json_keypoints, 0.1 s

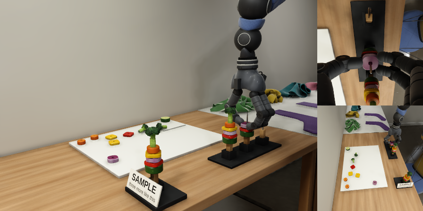R 517 -215 87, -2 1 -100, -90 43 3, 25, tips 0 -26 158, 15 22 160, -15 23 160. Camera 291 642 349, 52 -82 -21, -85 -53 -4
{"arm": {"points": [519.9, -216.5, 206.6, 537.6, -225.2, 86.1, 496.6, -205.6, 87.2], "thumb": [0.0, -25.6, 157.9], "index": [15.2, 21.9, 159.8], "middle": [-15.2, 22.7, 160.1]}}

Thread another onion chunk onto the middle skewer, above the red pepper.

{"arm": {"points": [519.8, -217.4, 206.3, 538.9, -226.5, 85.8, 495.4, -205.7, 87.0], "thumb": [0.0, -27.6, 157.9], "index": [15.2, 23.9, 159.8], "middle": [-15.2, 24.7, 160.1]}}
